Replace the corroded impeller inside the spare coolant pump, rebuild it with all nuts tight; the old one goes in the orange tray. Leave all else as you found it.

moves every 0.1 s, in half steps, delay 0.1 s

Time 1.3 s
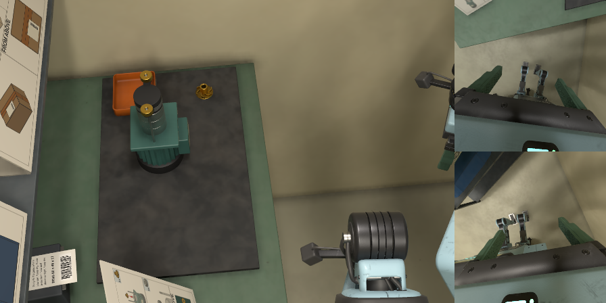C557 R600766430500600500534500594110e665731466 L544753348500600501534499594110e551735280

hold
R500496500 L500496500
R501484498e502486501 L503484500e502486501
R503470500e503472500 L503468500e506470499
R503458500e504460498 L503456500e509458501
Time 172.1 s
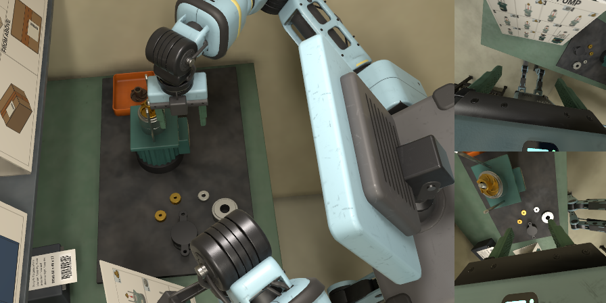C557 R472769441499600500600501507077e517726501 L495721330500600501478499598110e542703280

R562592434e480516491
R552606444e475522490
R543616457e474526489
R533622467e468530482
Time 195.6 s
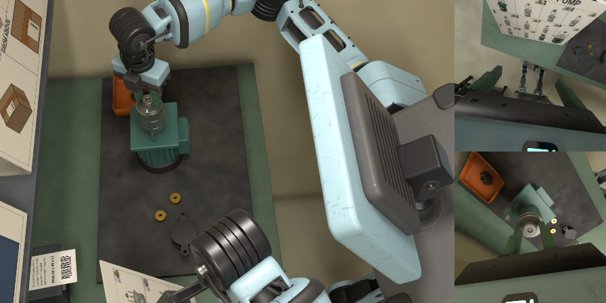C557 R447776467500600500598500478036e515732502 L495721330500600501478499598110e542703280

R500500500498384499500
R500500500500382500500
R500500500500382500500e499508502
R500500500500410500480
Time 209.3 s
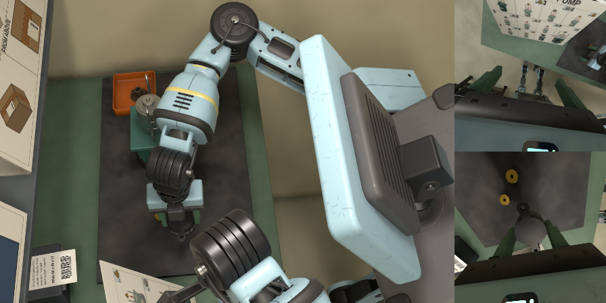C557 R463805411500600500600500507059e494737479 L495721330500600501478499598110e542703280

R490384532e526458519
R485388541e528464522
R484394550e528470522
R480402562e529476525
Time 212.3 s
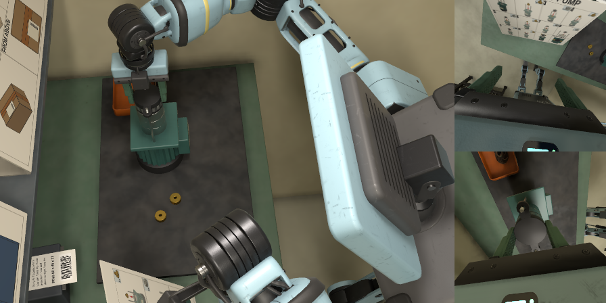C557 R447774467500600500600500505059e515731502 L495721330500600501478499598110e542703280

hold
hold
hold
R500496500
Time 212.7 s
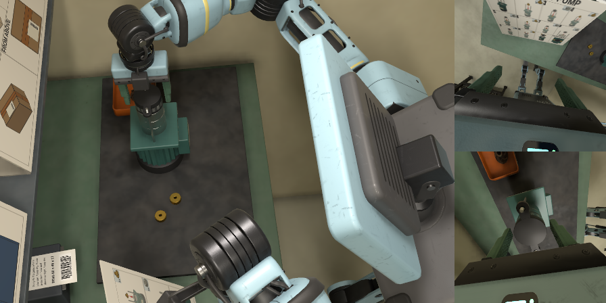C557 R447775468500600500600500505077e515731502 L495721330500600501478499598110e542703280

R500480500
R501460496
R501446478
R501446457e486476475
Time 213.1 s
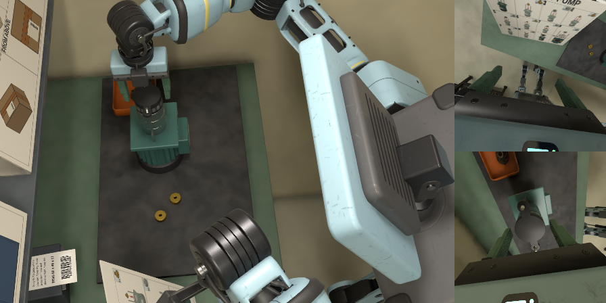C557 R447769467500600500600500505077e514728500 L495721330500600501478499598110e542703280

R503472424e477478467
R505504393500500500460e468482458
R505536386500500500460e464492457
R506562394500500500460
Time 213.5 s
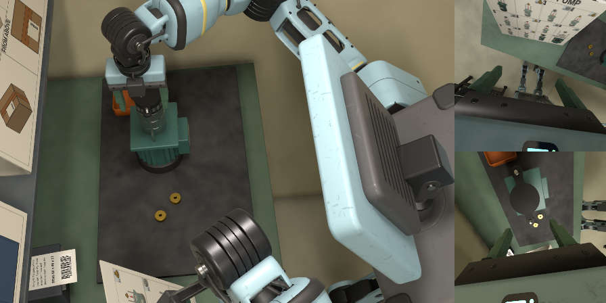C557 R448765448500600500600500506069e508724491 L495721330500600501478499598110e542703280

R506588409500500500474
R506602426
R503614443
R503620458e469540481
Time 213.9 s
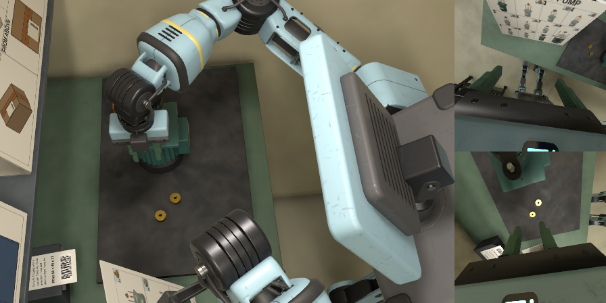C557 R449785430500600501600500506035e501727484 L495721330500600501478499598110e542703280

R504624471498498499500e472550488
R501622481e475548487
R501602491e481540489
R501574496499500502500
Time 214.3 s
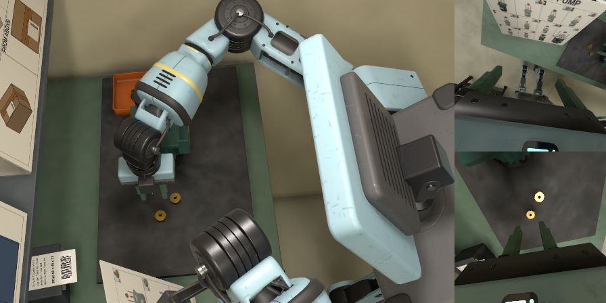C557 R449811424501600501600499506035e495737481 L495721330500600501478499598110e542703280

R500538500
hold
hold
R500500500
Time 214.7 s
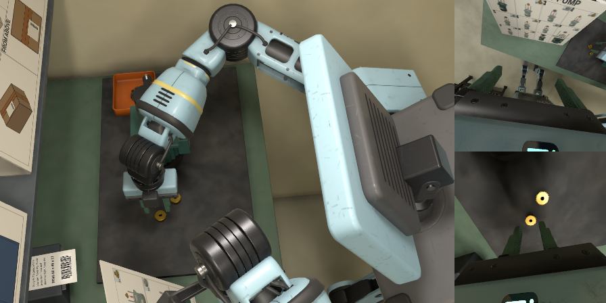C557 R449818424500600500600500506035e494739480 L495721330500600501478499598110e542703280

hold
hold
R502524501
R503548502
R502552501
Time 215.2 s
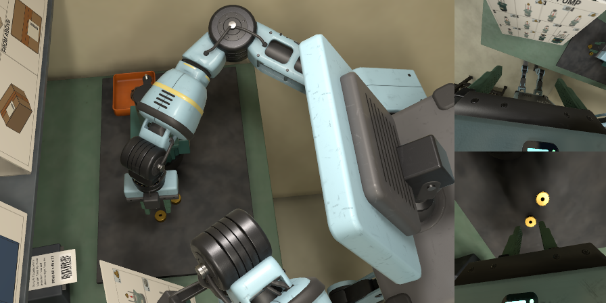C557 R449821424500600500600500506035e494740480 L495721330500600501478499598110e542703280

R500538500
R500520500
R502506501500500500480
R500500500
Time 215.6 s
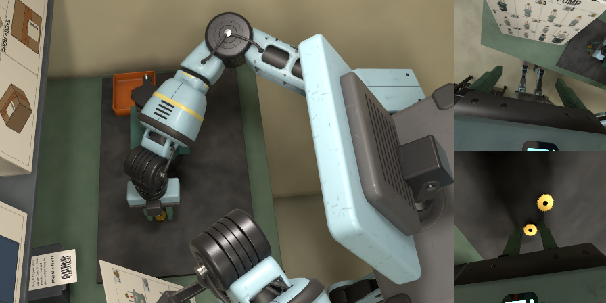C557 R449828424500600500600500506034e493743479 L495721330500600501478499598110e542703280

hold
hold
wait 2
R501486498
R500466500500496500500
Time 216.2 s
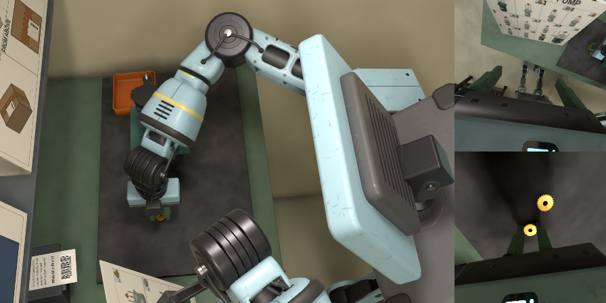C557 R449828424500600500600500506024e493743479 L495721330500600501478499598110e542703280

R499436502500482500500e512478514
R499410504500466500500e516472516
R499386509500452500500e520462517
R498376513500446500500e521460515
